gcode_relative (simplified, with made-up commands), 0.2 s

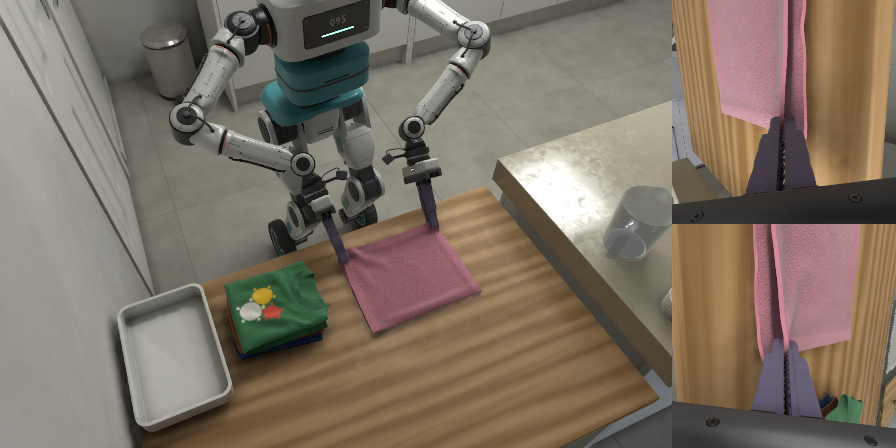R 622 -248 828, 75 3 -66, 66 -18 73, 3. L 639 18 826, 75 -17 -64, -65 -4 -76, 3. Base. Camera 1325 -624 1952, -56 28 -78, 48 88 -2

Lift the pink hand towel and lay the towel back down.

T1 G91 G1 X-4.1 Y-0.2 Z-0.1 A0.0 B-0.2 C0.0 S12.7
T2 G91 G1 X-2.3 Y0.4 Z-0.1 A-0.2 B0.0 C0.2 S12.7
